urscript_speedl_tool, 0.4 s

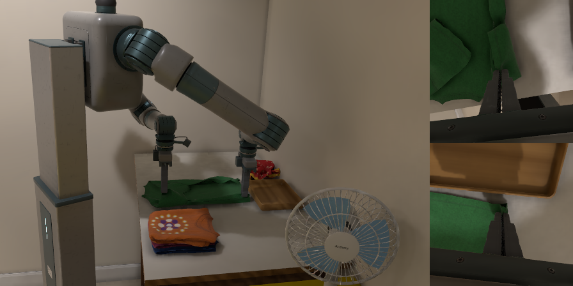R 159 719 1536, 0 100 1, 16 1 -99, 2. L -161 690 1477, 0 100 -1, 17 -1 -99, 3. Base. Camera 1539, 2 32 95, 100 -5 0

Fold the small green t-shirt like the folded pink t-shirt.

speedl(in_tool([0.000, -0.001, -0.002, 0.00, 0.00, 0.00]), a=5) # right
rq_move(252) # right
speedl(in_tool([0.000, -0.001, -0.002, 0.01, 0.01, 0.00]), a=5) # left
rq_move(255) # left
set_base([0.000, 0.000, 0.000])
